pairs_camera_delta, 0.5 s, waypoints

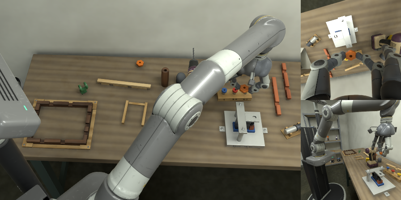R 338 -47 1333, -3 57 82, -95 -28 16, 26, tips 0 -26 175, 30 96 176, 0 23 178, -30 96 176. Base. Camera 1282, -1 -57 -82

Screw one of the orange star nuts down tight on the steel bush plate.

position x=+7 y=+38 z=+58 rotation rx=+0.4 ry=+0.5 rz=-0.4 grip=-15 thumb thumb_x=+0 thumb_y=+22 thumb_z=-9 index index_x=+0 index_y=+0 index_z=+0 middle middle_x=+0 middle_y=-35 middle_z=-16 ring ring_x=+0 ring_y=+0 ring_z=+0 | base forward=+0 left=+0 turn_left=+0.0
